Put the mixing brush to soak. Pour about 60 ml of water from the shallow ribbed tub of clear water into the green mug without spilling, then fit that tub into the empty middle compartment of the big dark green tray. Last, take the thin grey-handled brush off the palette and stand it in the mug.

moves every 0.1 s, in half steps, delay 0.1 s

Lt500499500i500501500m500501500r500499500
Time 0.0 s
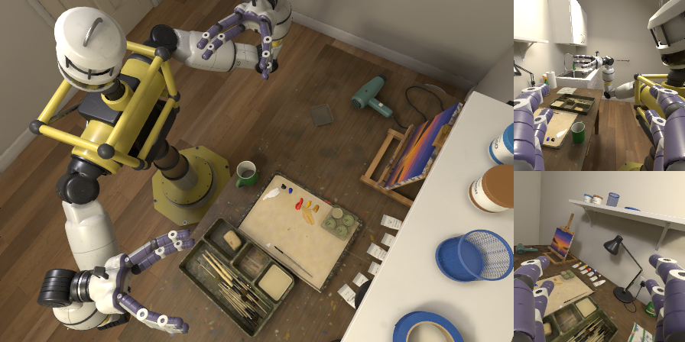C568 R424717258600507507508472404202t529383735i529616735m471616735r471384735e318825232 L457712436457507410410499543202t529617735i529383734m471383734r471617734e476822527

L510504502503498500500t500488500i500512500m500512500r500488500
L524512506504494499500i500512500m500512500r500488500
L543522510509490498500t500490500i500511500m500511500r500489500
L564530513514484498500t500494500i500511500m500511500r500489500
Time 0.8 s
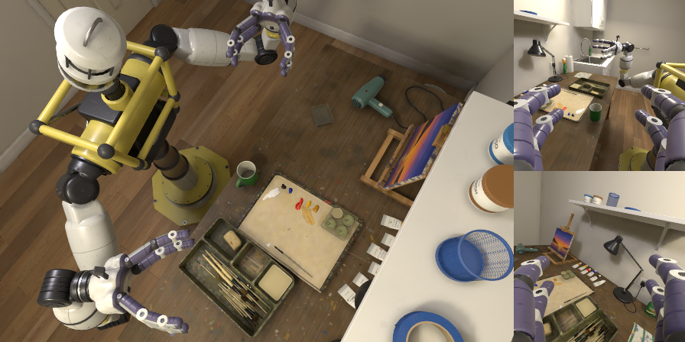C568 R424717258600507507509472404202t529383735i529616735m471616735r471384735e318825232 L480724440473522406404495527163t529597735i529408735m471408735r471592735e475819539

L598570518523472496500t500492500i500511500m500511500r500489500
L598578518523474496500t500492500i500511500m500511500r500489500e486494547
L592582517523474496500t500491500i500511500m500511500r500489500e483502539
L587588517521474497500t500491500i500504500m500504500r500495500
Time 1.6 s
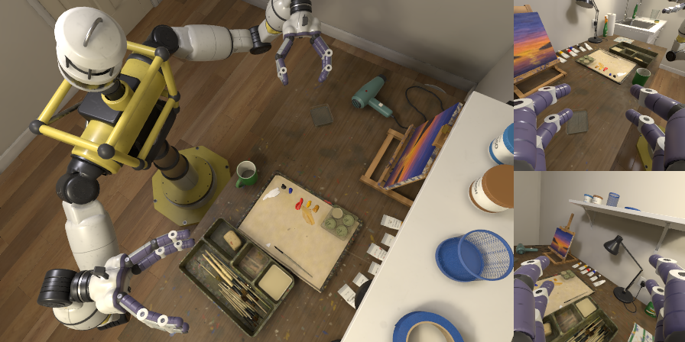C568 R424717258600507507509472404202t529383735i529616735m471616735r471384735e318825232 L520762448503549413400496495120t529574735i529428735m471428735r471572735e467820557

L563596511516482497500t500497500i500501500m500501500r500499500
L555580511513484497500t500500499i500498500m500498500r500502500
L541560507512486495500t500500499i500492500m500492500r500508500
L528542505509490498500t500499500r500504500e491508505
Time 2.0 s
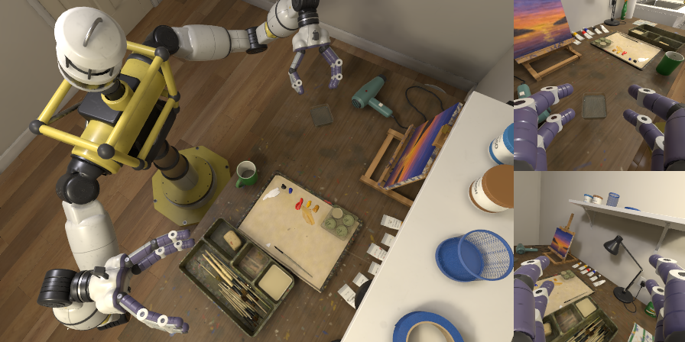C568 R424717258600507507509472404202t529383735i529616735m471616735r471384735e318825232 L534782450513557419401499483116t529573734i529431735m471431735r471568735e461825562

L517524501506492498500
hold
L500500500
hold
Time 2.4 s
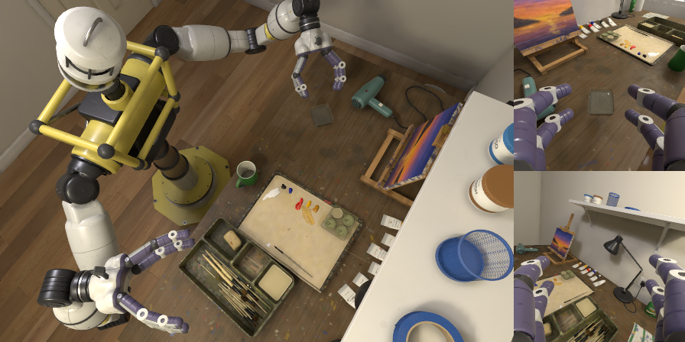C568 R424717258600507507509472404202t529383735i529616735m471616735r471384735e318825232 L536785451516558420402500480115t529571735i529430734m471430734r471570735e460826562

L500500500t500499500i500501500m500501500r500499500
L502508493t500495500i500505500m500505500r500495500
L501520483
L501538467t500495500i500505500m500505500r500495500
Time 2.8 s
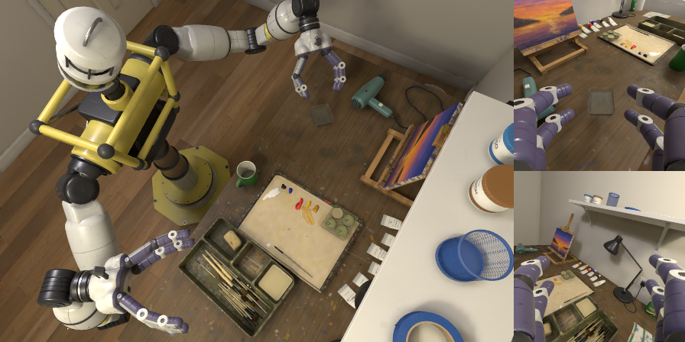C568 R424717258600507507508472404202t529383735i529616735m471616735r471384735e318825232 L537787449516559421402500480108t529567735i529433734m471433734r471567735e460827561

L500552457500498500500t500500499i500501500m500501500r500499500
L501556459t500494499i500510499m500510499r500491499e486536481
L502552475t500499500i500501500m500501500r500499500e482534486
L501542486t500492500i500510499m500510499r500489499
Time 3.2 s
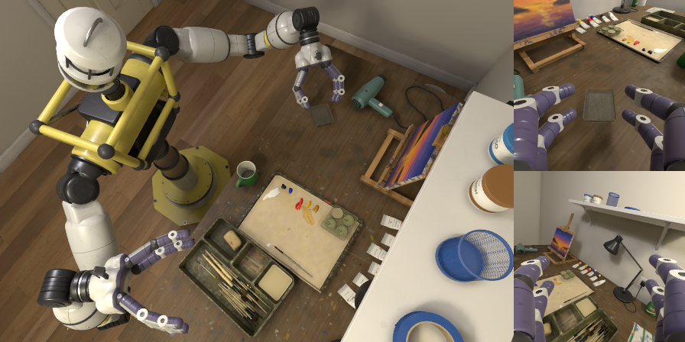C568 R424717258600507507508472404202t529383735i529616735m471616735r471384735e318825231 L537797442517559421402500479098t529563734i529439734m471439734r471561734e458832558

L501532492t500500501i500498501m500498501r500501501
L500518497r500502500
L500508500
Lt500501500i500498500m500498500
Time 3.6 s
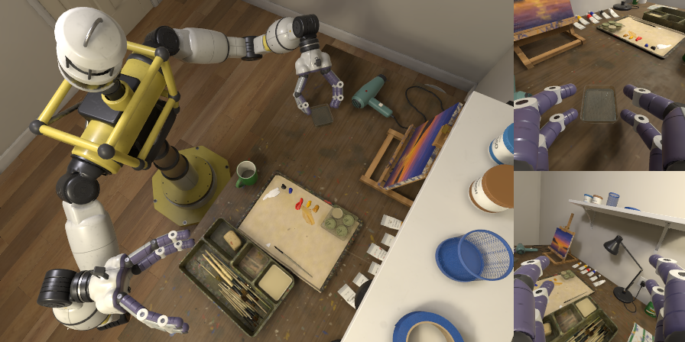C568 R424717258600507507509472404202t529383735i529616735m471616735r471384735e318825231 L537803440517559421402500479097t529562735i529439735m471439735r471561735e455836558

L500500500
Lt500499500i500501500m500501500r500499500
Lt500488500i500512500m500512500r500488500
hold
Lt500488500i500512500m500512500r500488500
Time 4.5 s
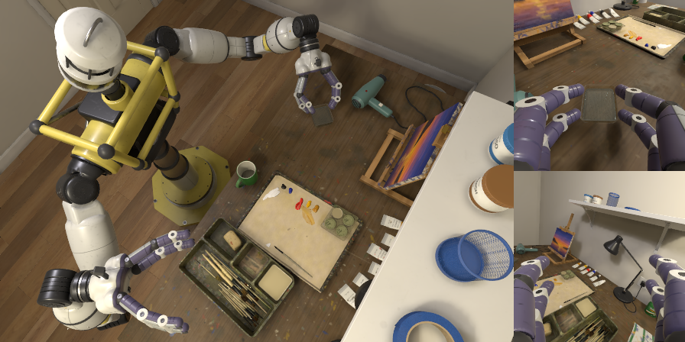C568 R424717258600507507508472404202t529383735i529616735m471616735r471384735e318825231 L537803440517559421402500479061t529544734i529457734m471447734r471554734e455836558

Lt500483495i500525492m500537490r500463490
Lt500490498i500514496r500463491
Lt500498500i500502500m500535491r500465492
Lt500505502i500494503m500530493r500470494
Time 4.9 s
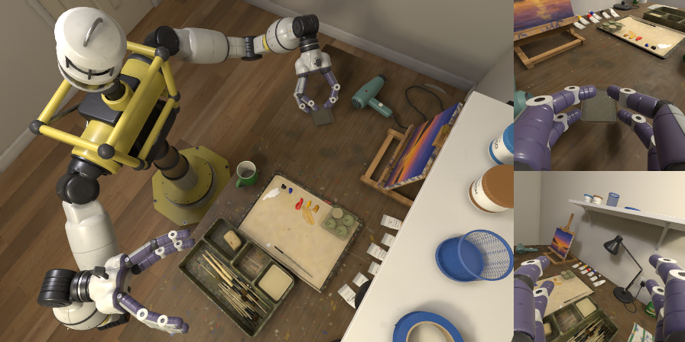C568 R424717258600507507509472404202t529383735i529616735m471616735r471384735e318825231 L537803440517559421402500479018t529526729i529483726m471448734r471553734e455836558

Lt500508502i500489504m500525495r500475495
Lt500509502i500487504m500521496r500479496
Lt500507502i500489503m500519497r500481497
Lt500502501i500497501m500523496r500477496
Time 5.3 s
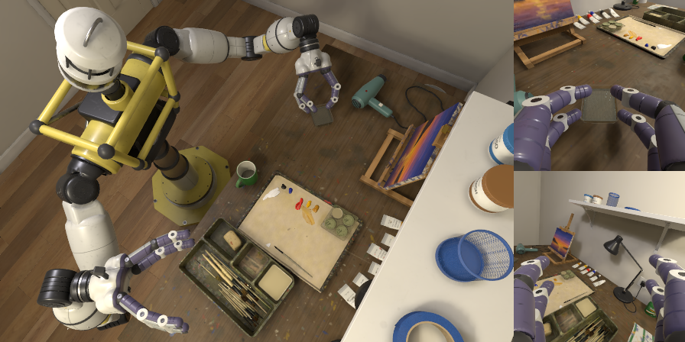C568 R424717258600507507509472404202t529383735i529616735m471616735r471384735e318825231 L537803440517559421402500479042t529536731i529469731m471448734r471553734e455836558

Lt500494498i500508497m500530492r500470493
Lt500490497i500514495m500535491r500465491
Lt500493497i500511496m500534491
Lt500499499i500503499m500532492r500468492
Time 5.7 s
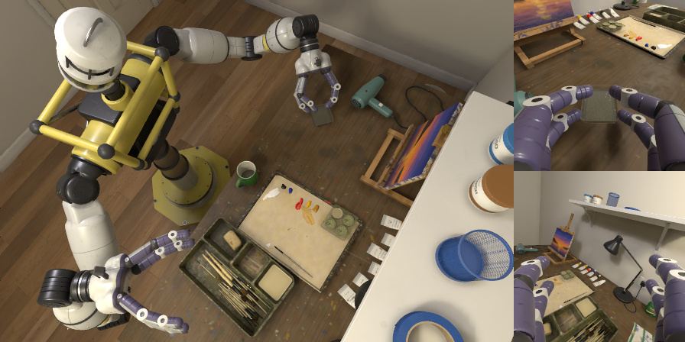C568 R424717258600507507508472404202t529383735i529616735m471616735r471384735e318825231 L537803440517559421402500479023t529528729i529479727m471448734r471553734e455836558

Lt500504502i500495503m500528494r500472494
L500496500t500506503i500492504m500525495r500475495
L499492498t500505502i500492503m500524495r500476495
L496482498t500503501m500523496r500477496
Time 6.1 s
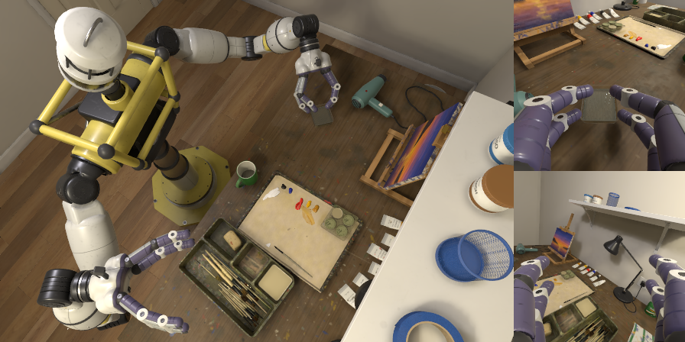C568 R424717258600507507508472404202t529383735i529616735m471616735r471384735e318825231 L537803440517559421402500479033t529533731i529474730m471448734r471553734e455836558

L492474494t500502500i500497500m500522495
L482462489t500500499i500500499m500524495r500476495
L472454480t500498499i500503499m500526494r500474494e520486483
L459448472500502500500t500496499i500506498m500530493r500470493
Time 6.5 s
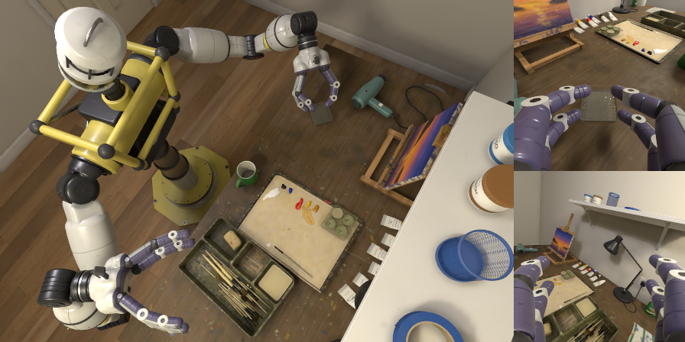C568 R424717258600507507508472404202t529383735i529616735m471616735r471384735e318825232 L533795438517559421402501479037t529534731i529472730m471448734r471553734e458832556

L450448464t500495499i500507498m500532492r500468492
L443450459498502501500
L436454455497504500500t500499500i500501500m500530493r500470493e519492473
L431460452t500503501i500497501m500528494r500473494e518496469
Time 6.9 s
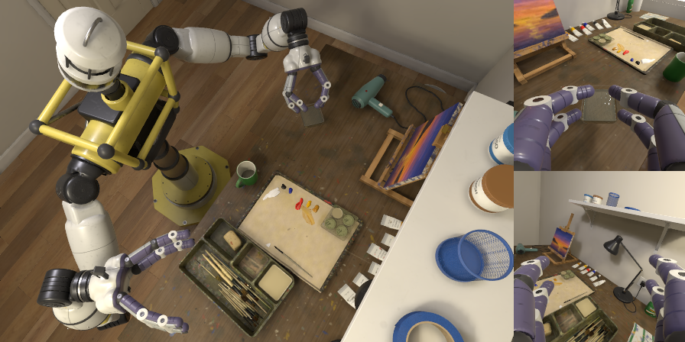C568 R424717258600507507508472404202t529383735i529616735m471616735r471384735e318825232 L523785430517559421402500479027t529530730i529478728m471448734r471553734e462829553

L425466448t500504501i500494502m500525495r500475495e518496466
L425474448498504501500t500505501i500493502m500523495r500477496e516498467
L424478447496506501500r500478496e514500464
L423484445t500501500i500499500m500524495r500476495e512504463
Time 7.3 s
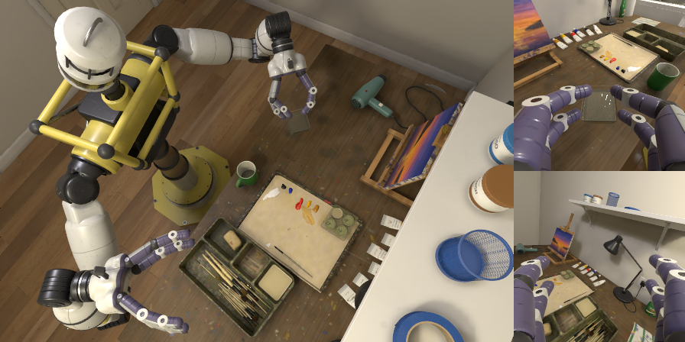C568 R424717258600507507508472404202t529383735i529616735m471616735r471384735e318825232 L507779419517558421402501480037t529534731i529472730m471448734r471553734e466828547

L424490447t500496499i500505498m500529493r500470493e511504461
L423492445498506501500t500494498i500508497m500532492r500468492e511504458
L423492445i500507498m500533492r500467492e511504455
L425494448498506501500i500503499m500531492r500468492e512506453
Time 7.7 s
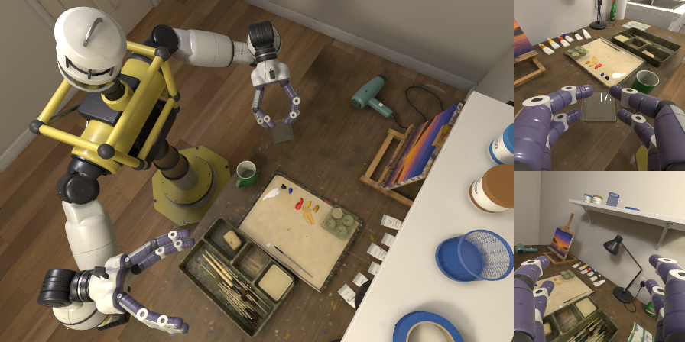C568 R424717258600507507508472404202t529383735i529616735m471616735r471384735e318825231 L491776408516558420402501481028t529531730i529476728m471448734r471553734e469828538

L428496449t500502501i500498501m500529493r500471494
L436496455497504500500t500504502i500495502m500527494r500473495
L447496464497504500500t500504502i500494502m500525495r500475495
L459496475t500503501i500495502m500524495r500476495
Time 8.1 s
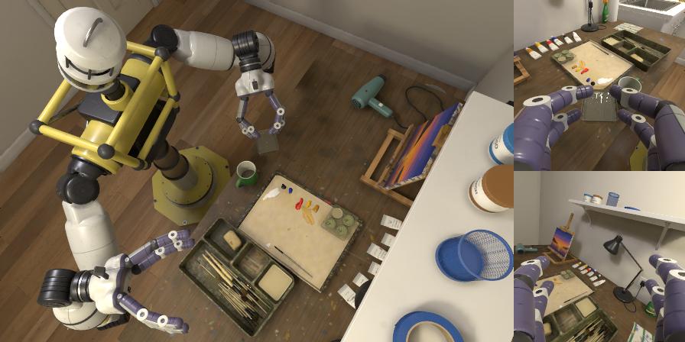C568 R424717258600507507508472404202t529383735i529616735m471616735r471384735e318825231 L476775397515557419402501482032t529532731i529475729m471448734r471553734e472827528

L472498480t500502500m500523495
L484500488498504501500
L492500494t500499500i500501500m500525495r500475495
L496500498t500497499i500504498m500528493r500471493
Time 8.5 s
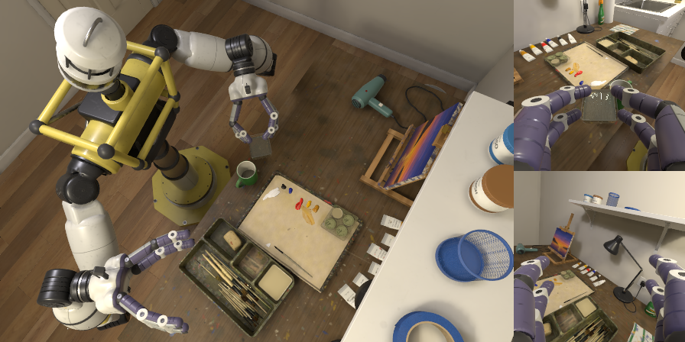C568 R424717258600507507509472404202t529383735i529616735m471616735r471384735e318825232 L470775393514556419401501484037t529535731i529472730m471448734r471553734e474827523

Lt500496499i500506498m500530493r500470493
Li500504498
Lt500499500i500500499m500528494r500472494
Lt500502500i500496501m500526494r500474494
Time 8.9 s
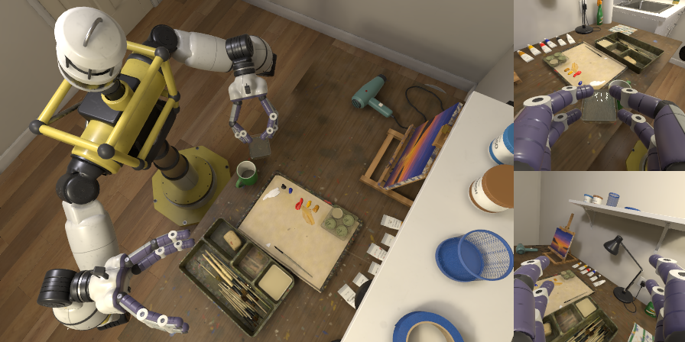C568 R424717258600507507509472404202t529383735i529616735m471616735r471384735e318825232 L470775393513556418401501485029t529531730i529476728m471448734r471553734e473827523

Lt500503501m500525495r500475495
Lt500503501i500496502m500524495
Lt500501500i500499500m500526494r500474494
Lt500499500i500501500m500527494r500473494
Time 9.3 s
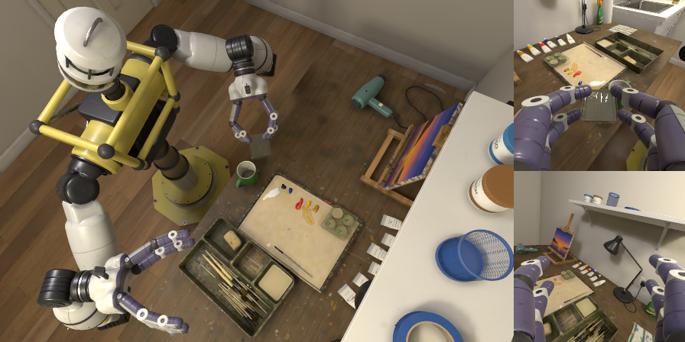C568 R424717258600507507509472404202t529383735i529616735m471616735r471384735e318825232 L470775393513556418401501485036t529534731i529472730m471448734r471553734e473827524

Li500502499r500472494
Lt500498499i500503499m500529493r500471493
Li500502500m500528494r500472494
L499498498t500501500i500500501m500527494r500473494
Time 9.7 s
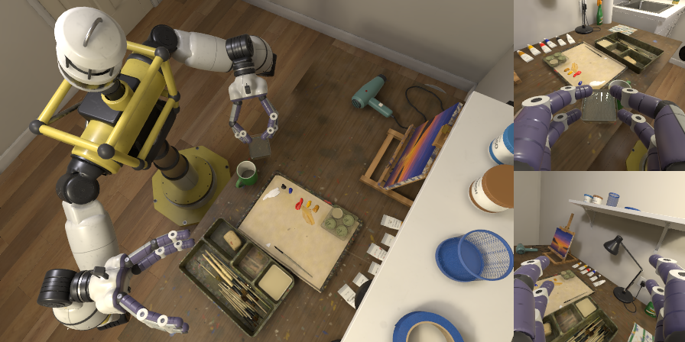C568 R424717258600507507509472404202t529383735i529616735m471616735r471384735e318825232 L470775393513556418401501485032t529532730i529474729m471448734r471553734e473827524

L494498490502500499500i500498500m500526494r500474494e505496482
L487500482503500497500i500498500e509488471
L479500470507500496500i500499500e520476459
L473496463510500494500t500499500i500501500m500527494r500473494e530456452
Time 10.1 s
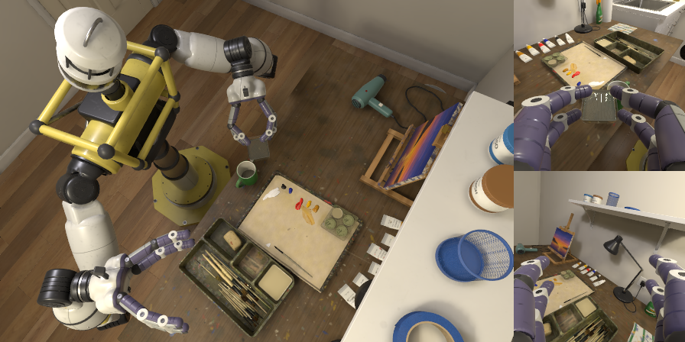C568 R424717258600507507508472404202t529383735i529616735m471616735r471384735e318825231 L468775390514558420401502484035t529533730i529473729m471448734r471553734e474826520

L473494463515500490500i500502500m500528494r500471494e542428463
L476492470517500485500i500502499m500529493e548402482
L483490480518500487500m500528494r500472494e547396496
L489492488516502488500t500501500i500499500m500527494r500473494e538402501
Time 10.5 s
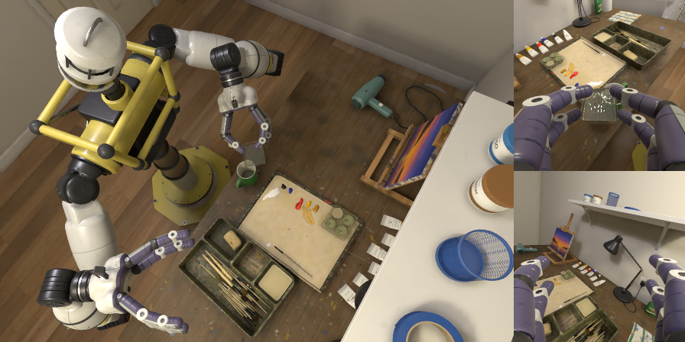C568 R424717258600507507508472404202t529383735i529616735m471616735r471384735e318825231 L463775383520565427402513484032t529532730i529475729m471448734r471553734e483812512

L495494494512504492500i500498501m500526494r500474494e525426507
L497494497507504496500t500502500i500497501m500525494e515446508
L497494497506502498500t500501500m500526494e512456508
L496496498506502498500t500499500i500501500m500527494r500473494e511460509
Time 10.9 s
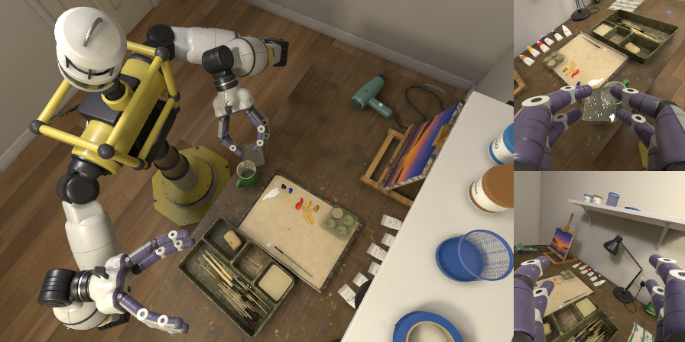C568 R424717258600507507508472404202t529383735i529616735m471616735r471384735e318825232 L462774382524570433403520486035t529534730i529473729m471448734r471553734e489794512

L499496498t500497499i500504499m500530493r500470493e506460510
L500496500503500497500t500496499i500506498m500532492r500468492e506462510
L499496498505500496500i500504499m500531493r500469493e509464511
L497496497505502496500t500500501i500501500m500529493r500470493e507462505
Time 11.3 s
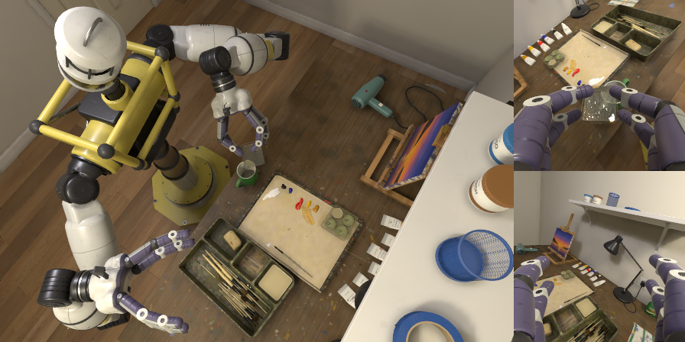C568 R424717258600507507508472404202t529383735i529616735m471616735r471384735e318825232 L461773381526572436404523487027t529530730i529477728m471448734r471553734e492783514

L497496497506502498500t500502501i500497501m500527494r500472494e506470498
L499496498506500498500t500504501i500495502m500525495r500474495e505478490
L497498497505500496500t500504501i500494502m500523495r500476495e505472496
L497498497505500496500i500495501r500477495e505466503
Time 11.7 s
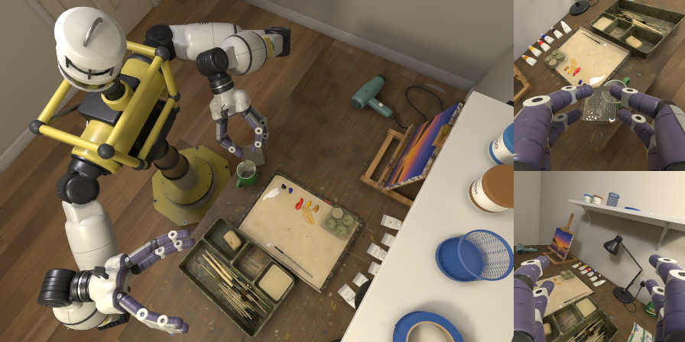C568 R424717258600507507508472404202t529383735i529616735m471616735r471384735e318825232 L461773381527574438404526488033t529533731i529474729m471448734r471553734e492779513

L496496498505500496500t500501500i500498500m500524495r500476495e505458506
L497496497506500498500t500498499i500502499m500527494r500473494e505462503
L497498497506502498500t500497499i500505498m500529493r500471493
L497496497505502496500t500496499i500506498m500531493r500469493
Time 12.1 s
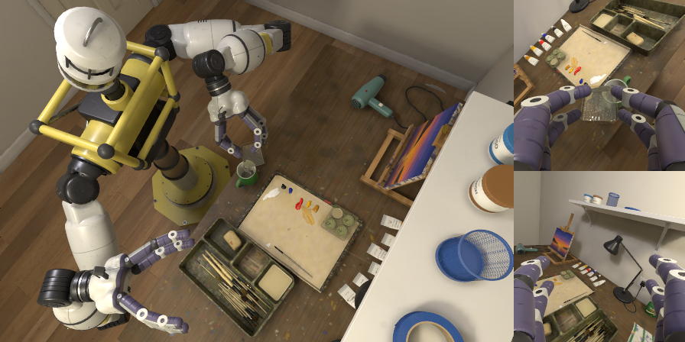C568 R424717258600507507508472404202t529383735i529616735m471616735r471384735e318825232 L461773380530575441405529489036t529534731i529472729m471448734r471553734e493770513

L497498497505500496500e502472493
L497498497505500496500t500499500i500501500m500530493r500470493e502464499
L497496497506500498500t500501501i500498501m500528494r500472494e502460499
L499496498504500499500t500503500i500496501m500526494r500474494e501464504
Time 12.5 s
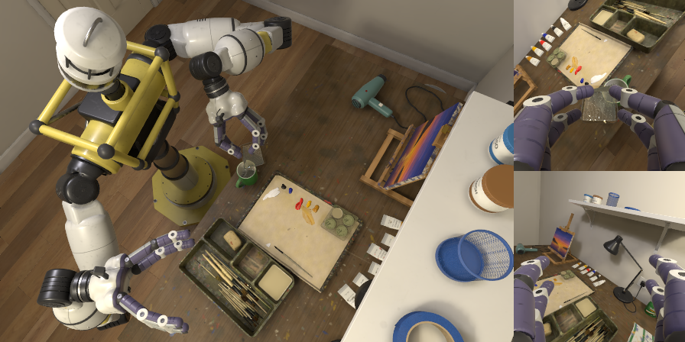C568 R424717258600507507508472404202t529383735i529616735m471616735r471384735e318825232 L460773380532576444406533491029t529531730i529476728m471448734r471553734e494765511

L499498498t500503501i500495502m500525495r500475495e500476506
Lt500503500i500496501m500523495r500476495e500492506
Lt500501500i500499500m500525494r500474494
Lt500498500i500502499m500527494r500472494
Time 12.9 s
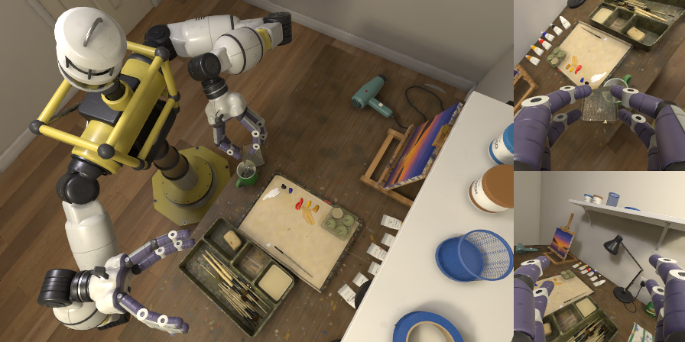C568 R424717258600507507508472404202t529383735i529616735m471616735r471384735e318825232 L460772379532577445406533491037t529535731i529472730m471448734r471553734e494759512

Lt500496499i500506498m500531493r500469493
Lt500495499i500507498m500532492r500468492
Lt500498499i500504499m500531492r500469493
Lt500501500i500499500m500528493r500471493
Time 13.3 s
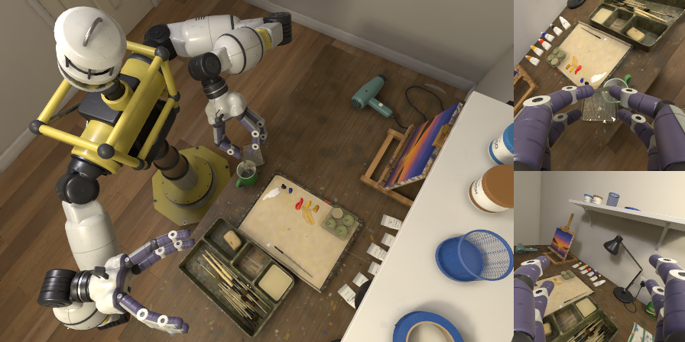C568 R424717258600507507509472404202t529383735i529616735m471616735r471384735e318825232 L460772379532577445406533491027t529530730i529477728m471448734r471553734e494759512

Lt500503501i500495502m500526494r500474494
Lt500504501i500493502m500524495r500476495
Lm500523495
hold
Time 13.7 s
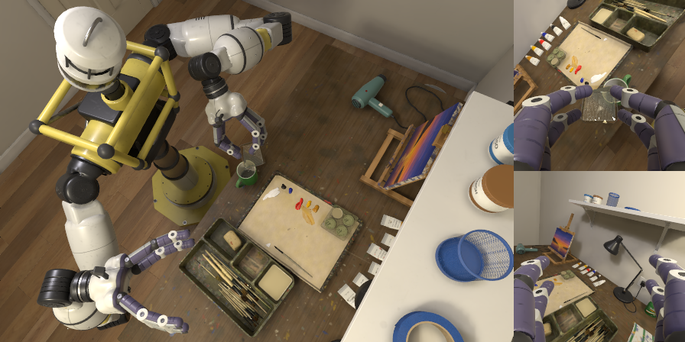C568 R424717258600507507509472404202t529383735i529616735m471616735r471384735e318825232 L460772379532577445406533491036t529534731i529472729m471448734r471553734e494759512

Lt500498500i500503500m500528494r500472494
Lt500495499i500507498m500532492r500468492
Li500507498
Lt500499499i500503499m500530493r500470493
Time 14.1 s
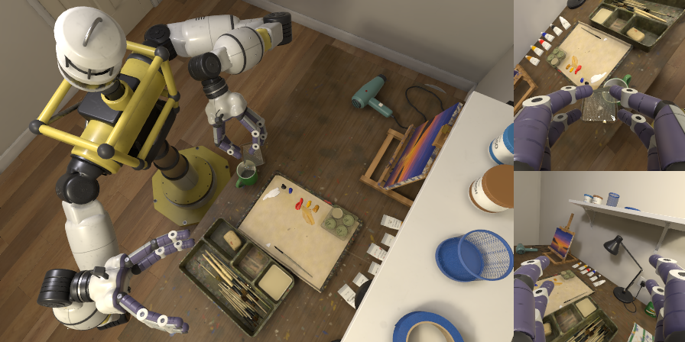C568 R424717258600507507508472404202t529383735i529616735m471616735r471384735e318825232 L460772379532577445406533491029t529531730i529476729m471448734r471553734e494759512

Lt500502501i500498501m500528494r500472494
Lt500504501i500494502m500525495r500475495
Lt500505501i500493502m500523495r500476495
Lr500477495
